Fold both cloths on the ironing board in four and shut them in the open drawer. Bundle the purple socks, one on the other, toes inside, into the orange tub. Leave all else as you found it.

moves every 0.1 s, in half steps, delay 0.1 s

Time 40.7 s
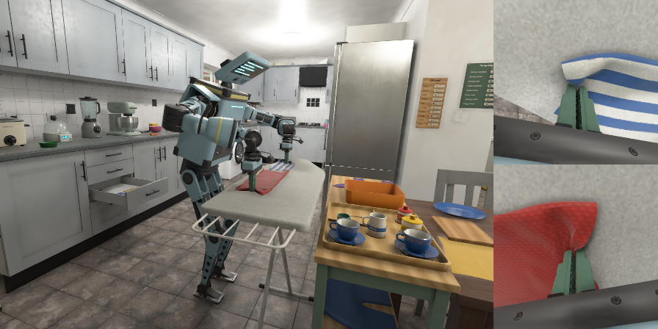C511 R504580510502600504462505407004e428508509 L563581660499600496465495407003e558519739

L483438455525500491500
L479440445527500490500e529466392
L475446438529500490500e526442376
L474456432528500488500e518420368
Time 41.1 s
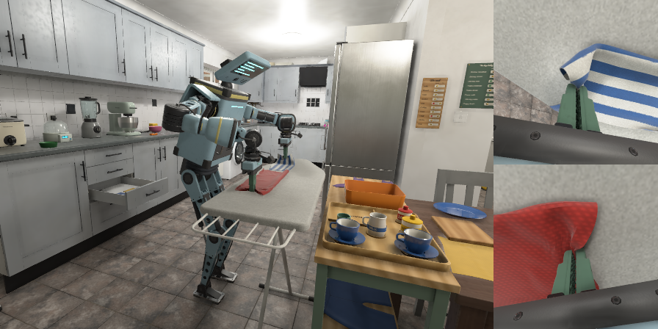C511 R504580510502600504462505407004e428507509 L559569651504599512465513407003e564514721

L471472428530500488500e503416356
L471484426532500487500e484420350
L472498424532498487500e463432348
L472512424530500488500e443454352
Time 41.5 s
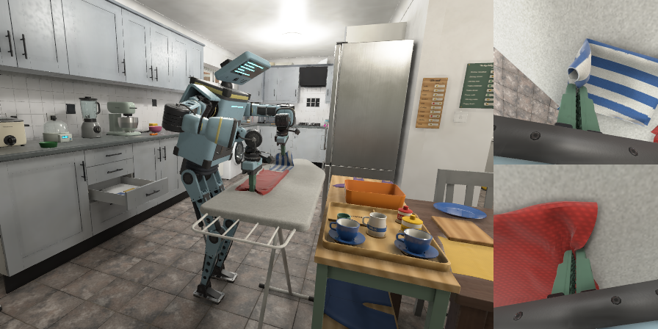C511 R504580510502600504462505407004e428508509 L553562636513593535467537413003e565497690

L473528430527500490500e437494372
L475536438523500491500e438528394
L480542451515500495500e450540425
L486542462507502496500
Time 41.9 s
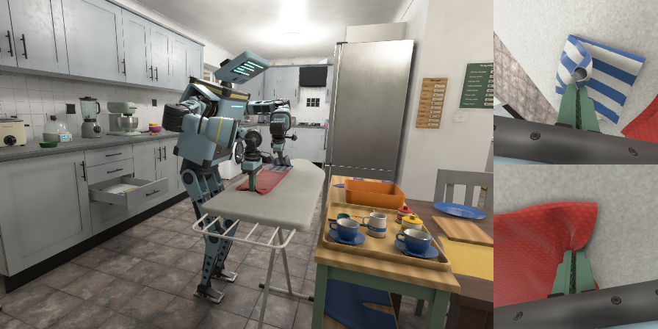C511 R504580510502600504463505407004e428507509 L548567621519582554472557423003e552494661

L490542471
L491540475500500500524
L495524485
hold
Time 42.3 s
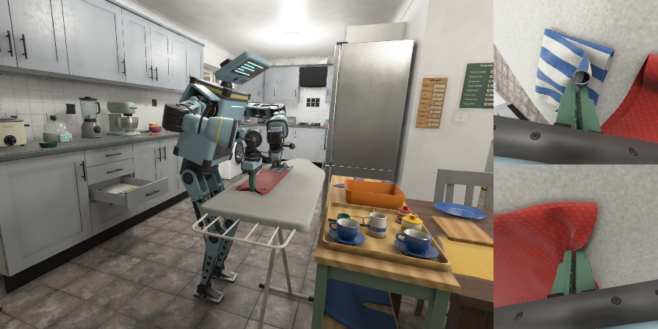C511 R504580510502600504463505407004e428507509 L545576614521580557472561425012e545502652

hold
R501500504498500500500
R508474517495500503500
R512446530489500504500 L500500498496500501500
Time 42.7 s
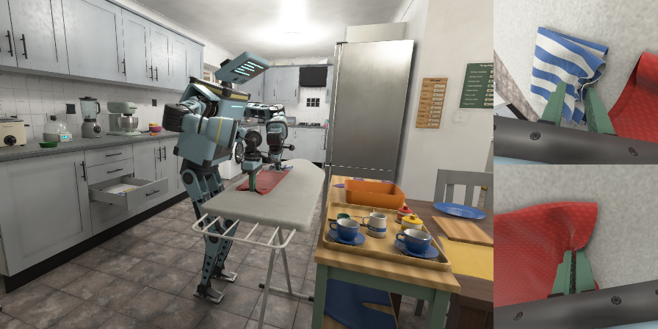C511 R504580510502600504462504407004e428507509 L545577613521580557472560425027e544503652

R517428541485500507500 L496504489475500509500
R521424551485500507500 L491506477453500518500
R524426558485500507500 L490504471443500522500
R525434564483500508500 L490494471443502522500e553490581
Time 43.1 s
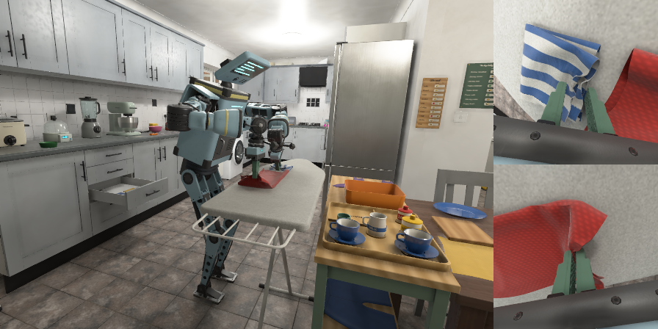C511 R507566519498600494463494407004e433507508 L544578610515590541469544416027e550502658

R528442568483500508500 L495458485455502517500e546474576
R529450572483500508500e591502508 L504422507470500512525e537460572
R530458578484500509500e601486514 L517426543483500508500e536460585
R533464581482500510500e608468521 L530446578491500504500e533468599
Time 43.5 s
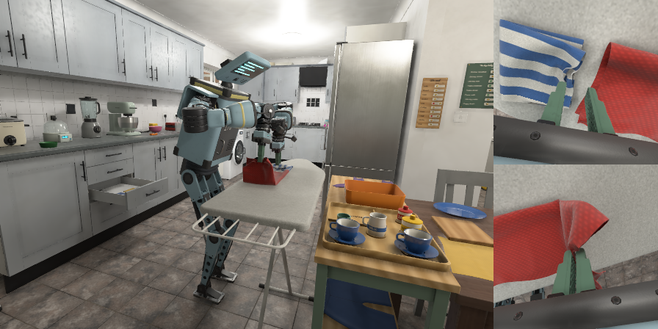C511 R513553534493598481463480409004e449508509 L543569608504600509465509407028e560496675

R536474585481500508500e612456530 L539464598e529476610
R536484587481500508500e612448540 L542472604498500502500e521480614
R534498587481500508500e613448552 L542476604498500502500e512486616
R534506585481500508500e611444565 L542476604e504486618
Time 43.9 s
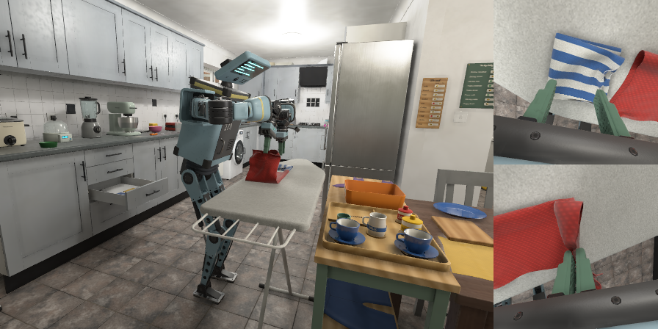C511 R521547552487594467465465413004e474499515 L551560627502600503465504406052e566490699

R534516585481500508500e606446578 L542476604498500500500e493488616
R533526583481500508500e600450592 L540476606e485492617
R533534581483500508500e592454602 L542472604498502500500e475490615
R528544576485500507500e581466608 L539478600498502502500e469496606
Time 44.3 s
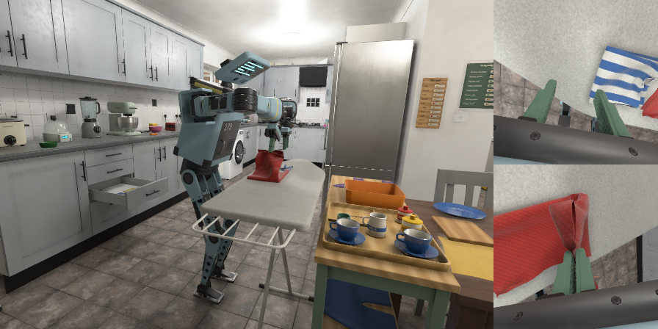C511 R528550570481587454467450420004e497487533 L560554650501600501465501406052e565488725

R526548568489498504500e566478603 L534478587
R522552559491498504500e551502588 L526484568
R517550545495500503500e536526564 L514492536500500502500
R515548536498500500500e526534546 L506496509
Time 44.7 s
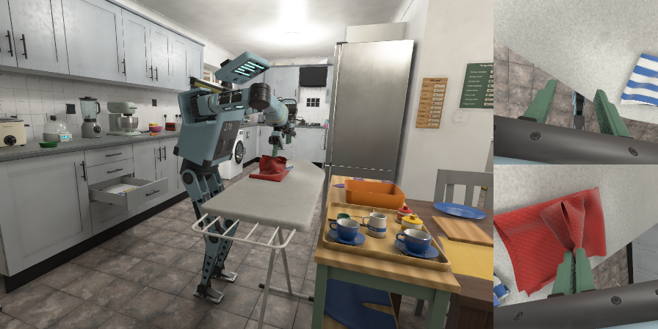C511 R534561585478580445470441425004e512484555 L567550669500600500464500407052e558487745

R512548530
R512550528
R512546528500500500500 L500498500
R510544527500500500523
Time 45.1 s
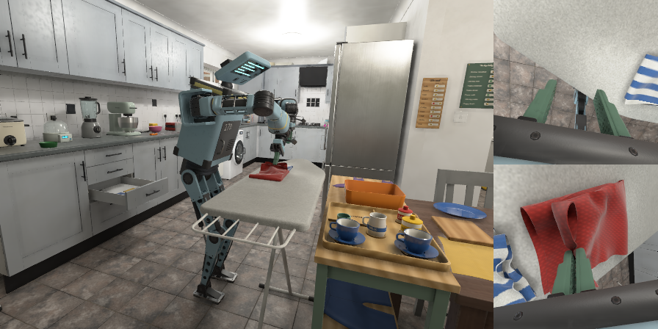C511 R537571592477580444470440426004e517491564 L567549670500600500464499407052e557487746

R505526515
hold
hold
R500502500
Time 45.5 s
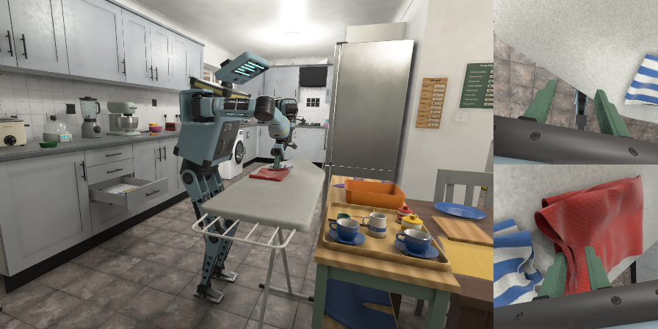C511 R538577596477580444470439426026e518496568 L567549670500600500464500407052e557487746

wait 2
R502498500 L502498500
R502498502504500499500 L502496500500500498500
R506500511523500491500
R510504520545500481500
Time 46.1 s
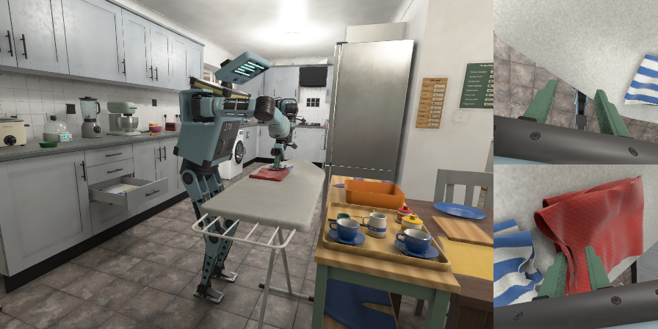C511 R539577596477580445470440426027e518496567 L567549670500600500464500407052e557487746

R511502526556500476500e462492414
R511492526557500478500e456494413
R505458515545500483500e455482421
R495428497528500488525e455468432
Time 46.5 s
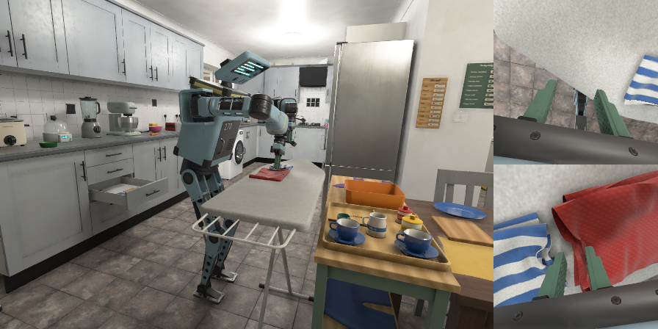C511 R541576601491597479464477410027e511494551 L567548670501600499464500407052e557487746

R478420464517500492500e442458426
R460436433509500496500e426464417 L497498496
R447454413506500499500e416476417 L480500473
R444462407504498499500e406482421 L463496448
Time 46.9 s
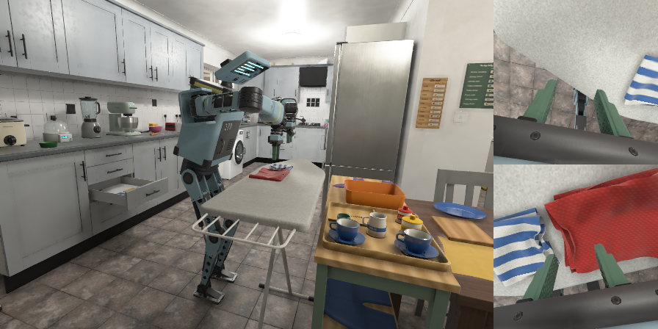C511 R535560592499600495463495407052e493486529 L567549670500600499464500407052e558487744

R444466405e399486427 L451494430
R444464407502500500500e393490436 L443492420
R444466407504500499500e387496446 L440494416
R445466409 L440494418
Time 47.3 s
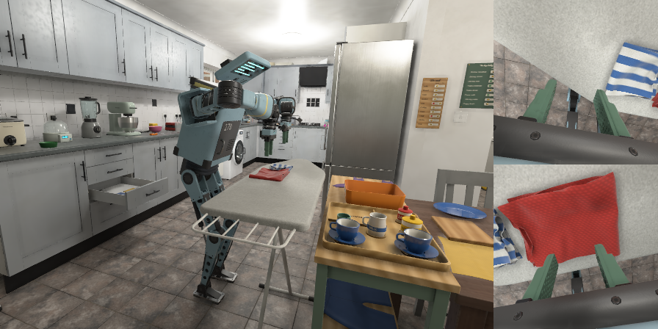C511 R524553574500600497463497407052e476484518 L557548656500600500464500407052e563485732

R451472422502500502500 L449496431
R463476440 L461496447
R481486469500500500500 L480498471
hold
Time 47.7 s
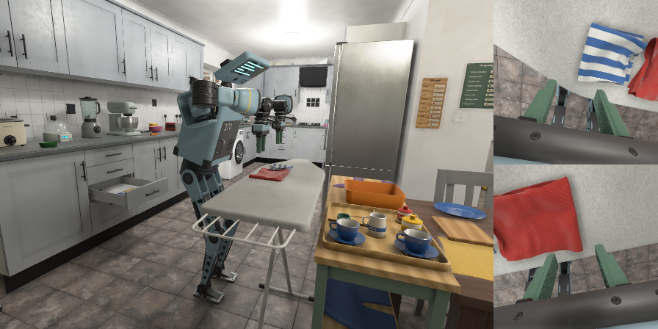C511 R514547557500600500464500407052e454485510 L546546641501600500464500407052e566483715

R502500502 L502500502
hold
hold
hold
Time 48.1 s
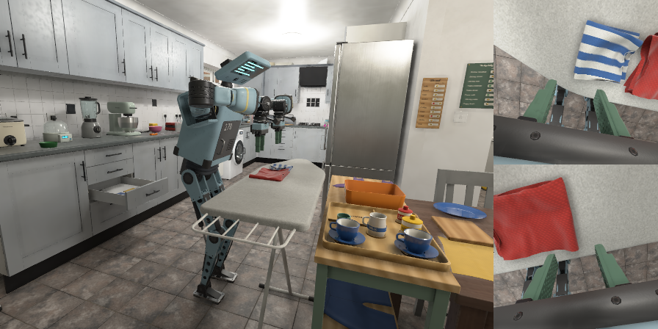C511 R513546556500600500464500407052e453485509 L546546640500600500464500407052e566483713

R512528500502500500496 L509526492498500500496
R527556501504500499500 L519556484
R535576501504500499500e533522503 L524578477496500503500e505540485
R537580501504500499500e534522505 L526582476496500503500
